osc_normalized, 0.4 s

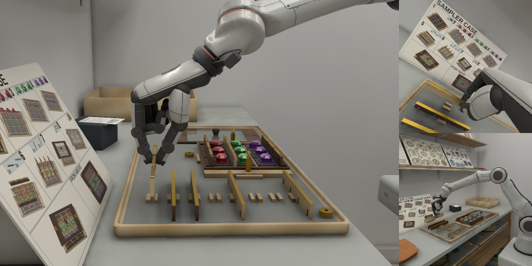R 790 170 99, 9 -1 -100, 99 -9 9, 0, tips 21 56 176, 23 78 177, 9 63 92, -14 58 81, -31 58 74. Base. Camera 765 954 332, -7 -97 -23, -100 7 2

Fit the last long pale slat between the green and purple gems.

[-0.322, -0.351, 0.208, 0.000, 0.000, 0.000, 1.00, 0.000, 0.000, 0.000, 0.000, 0.000, 0.000, 0.000, 0.004, -0.008, -0.003, 0.015, -0.010, 0.000, 0.000, 0.000, 0.000, 0.000, 0.000]
